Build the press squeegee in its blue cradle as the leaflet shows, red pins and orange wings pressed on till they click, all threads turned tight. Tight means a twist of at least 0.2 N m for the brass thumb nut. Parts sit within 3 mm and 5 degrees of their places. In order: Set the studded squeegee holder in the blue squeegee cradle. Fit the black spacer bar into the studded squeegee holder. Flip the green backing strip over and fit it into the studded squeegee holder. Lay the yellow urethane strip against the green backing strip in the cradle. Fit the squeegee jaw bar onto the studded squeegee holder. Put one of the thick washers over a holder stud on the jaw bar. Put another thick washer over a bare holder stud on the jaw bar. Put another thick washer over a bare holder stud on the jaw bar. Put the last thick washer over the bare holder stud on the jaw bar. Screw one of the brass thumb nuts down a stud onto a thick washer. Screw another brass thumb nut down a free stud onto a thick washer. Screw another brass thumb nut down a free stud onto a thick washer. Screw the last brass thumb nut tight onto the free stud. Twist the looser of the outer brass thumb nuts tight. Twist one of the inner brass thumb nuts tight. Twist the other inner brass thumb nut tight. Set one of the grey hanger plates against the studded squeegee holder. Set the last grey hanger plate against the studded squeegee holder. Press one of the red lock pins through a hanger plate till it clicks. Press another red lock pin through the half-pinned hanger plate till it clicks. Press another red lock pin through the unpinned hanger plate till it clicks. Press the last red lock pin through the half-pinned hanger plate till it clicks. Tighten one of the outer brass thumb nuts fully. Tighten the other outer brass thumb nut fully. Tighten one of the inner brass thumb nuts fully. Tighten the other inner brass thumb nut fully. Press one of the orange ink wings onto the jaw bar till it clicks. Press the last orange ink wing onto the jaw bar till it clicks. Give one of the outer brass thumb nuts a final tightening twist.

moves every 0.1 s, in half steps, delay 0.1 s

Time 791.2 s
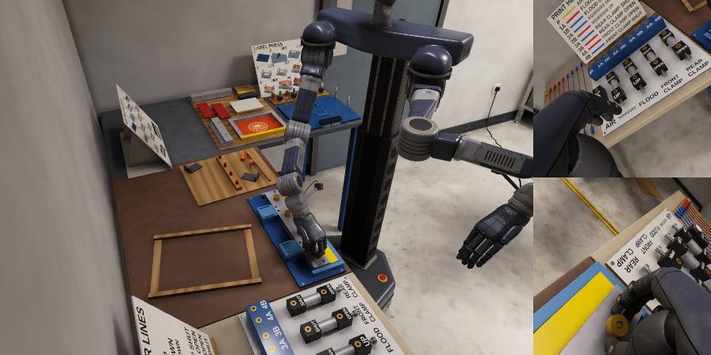C537 R538739472500600500559500419024t515527624i524566626m506566625r490540566l479539560e528685568 L634684421500600500591500541096t515512623i521394624m504394625r487393622l472396602e597631470

Rt500504500m500495500
Rt500500499i500497499m500499499
Rt501514496i499490498m500493497r500500498l500500499
Rt503527489i498484495m500487493r500500497l501500497
Rt504535484i497480493m499482491
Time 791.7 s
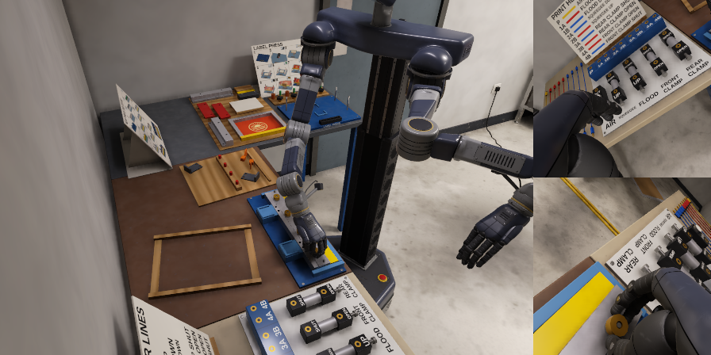C537 R538739472500600500559500419018t515531624i524565625m506563625r490540566l478539560e528685568 L634684421500600500591500541096t515512623i521394624m504394625r487393622l472396602e597631470

R501498504500508500500t503528489i497484495m499486494r500500497l501501497
R501496504500522500500t503523491i497486496m499488495r500500497l501501497
R501496503498534499500
R499498502498536499500i497486495r500500497l500500498
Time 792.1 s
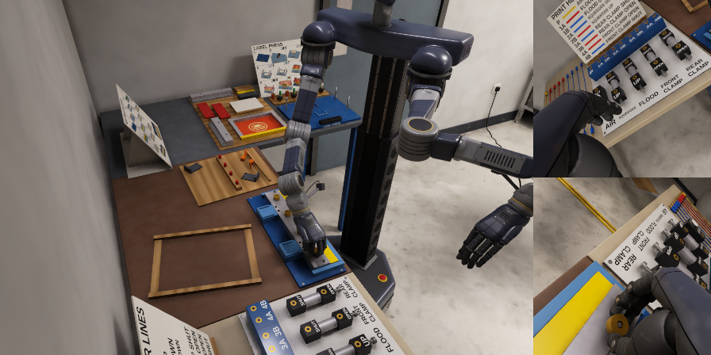C537 R538739472500600500552500415015t514533624i525563626m505562625r490540562l479540556e529687570 L634684421500600500591500541096t515512623i521394624m504394625r487393622l472396602e597631470

R499498502499536502500t506527489i497485495m500486494l500500498
R499498502499538502500t508530486i496483493m500484492r500501497l500500498
R499498502500538500500t510533484i496481492m500483491l500501498
R499498504500538500500r500501498
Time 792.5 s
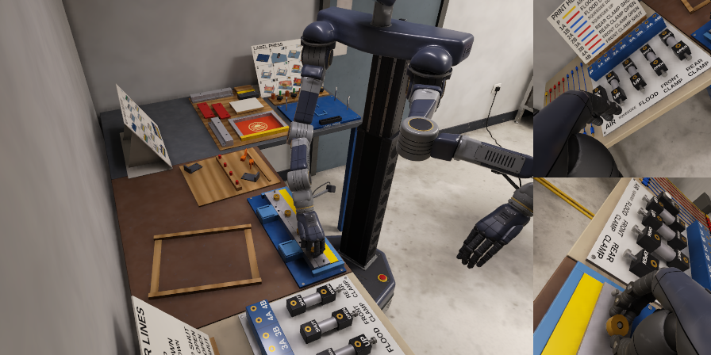C537 R538739472500600500527500404014t510533623i525562625m505562625r490540559l479540553e532691575 L634684421500600500591500542096t515512623i521394624m504394625r487393622l472396602e597631470

R499496504500528500500l500501499
R499496504500514500500t514533484r499501499l500501499
hold
hold
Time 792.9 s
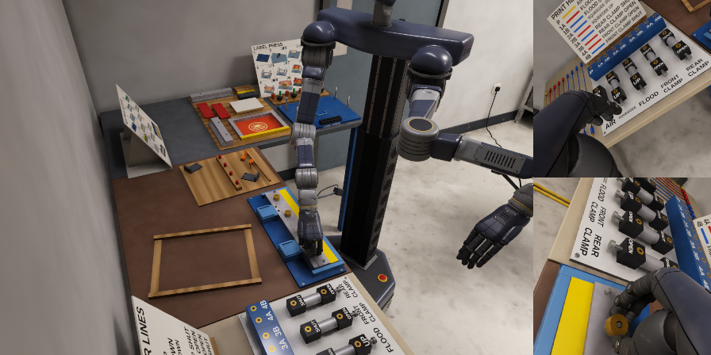C537 R537739472500600500507500400012t509534623i525562625m505560624r490541557l478541552e534692577 L634684421500600501591500541096t515512623i521394624m504394625r487393622l472396602e597631470

Rt514532485i495480492m500486494r500501499
hold
R503496503500502500500
R503496503500514500500
R503498503500526500500t515533484m501487494
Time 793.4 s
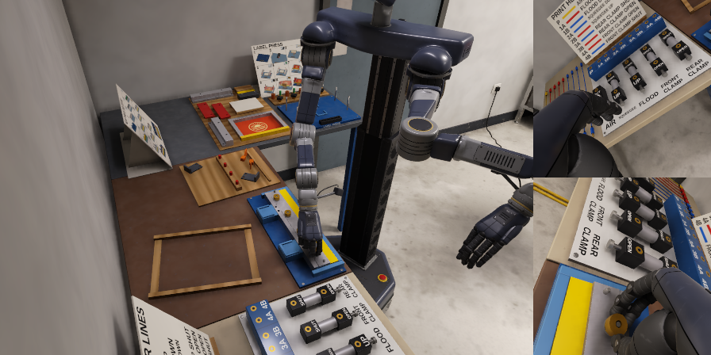C537 R537739472500600500506500400012t510534623i525563625m505559624r490543556l478542551e534692577 L634684421500600500591500541096t515512623i521394624m504394625r487393622l472396602e597631470

R503498503500532500500
R503496503500534500500
R503498503500532500500t517533483i496479491
R503498503500528500500
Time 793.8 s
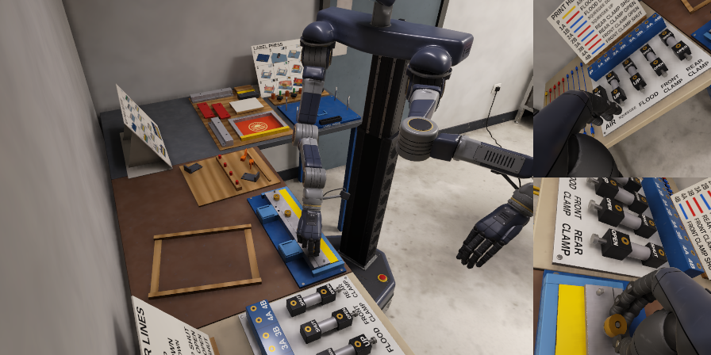C537 R537739472500600499483499401011t508534623i525563625m506559624r490543556l478542551e537693577 L634684421500600500591500541096t515512623i521394624m504394625r487393622l472396602e597631470

R507496505500518500500
Rt517532484i495477491m499493496
Ri494475489m500501500
hold
